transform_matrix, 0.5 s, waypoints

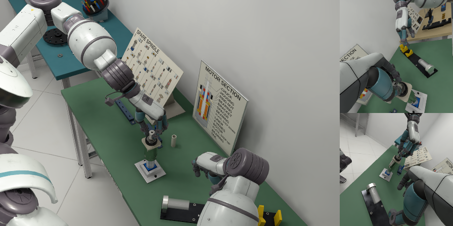R 640 -287 217, 0 1 -100, 4 100 1, 41, tips 22 15 146, 22 100 148, 9 54 93. L 589 -18 236, 0 -6 -100, -71 70 -5, 9, tips 22 -45 152, 34 -73 154, 9 -74 154. Base. Camera 162 -707 1143, 42 57 -70, 84 -54 7
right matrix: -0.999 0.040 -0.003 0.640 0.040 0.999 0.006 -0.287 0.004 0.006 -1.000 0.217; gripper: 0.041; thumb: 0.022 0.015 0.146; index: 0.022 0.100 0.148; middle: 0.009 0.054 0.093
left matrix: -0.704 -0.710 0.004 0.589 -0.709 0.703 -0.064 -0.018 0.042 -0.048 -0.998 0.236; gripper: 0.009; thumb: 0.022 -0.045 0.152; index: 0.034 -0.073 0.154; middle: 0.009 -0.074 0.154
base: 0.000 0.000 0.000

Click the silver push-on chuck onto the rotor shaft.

right matrix: -0.999 0.040 -0.005 0.639 0.040 0.999 0.006 -0.287 0.006 0.006 -1.000 0.217; thumb: 0.021 0.016 0.146; middle: 0.009 0.054 0.092
left matrix: -0.706 -0.709 0.003 0.588 -0.707 0.704 -0.063 -0.017 0.043 -0.047 -0.998 0.237; gripper: 0.000; thumb: 0.025 -0.069 0.143; index: 0.031 -0.059 0.149; middle: 0.008 -0.061 0.148
